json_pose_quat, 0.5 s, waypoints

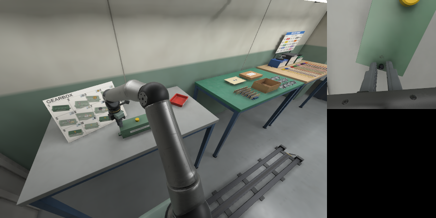R 620 133 93, 0 0 -100, -91 -41 0, 16. Base. Camera 9 112 650, 70 -35 -62, -45 -90 0
{"arm": {"position": [0.620, 0.133, 0.093], "rotation": [0.001, 0.839, -0.545, 0.000], "gripper": 0.016}, "base": [0.000, 0.000, 0.000]}

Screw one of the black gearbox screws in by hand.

{"arm": {"rotation": [0.001, 1.000, -0.025, 0.000]}}
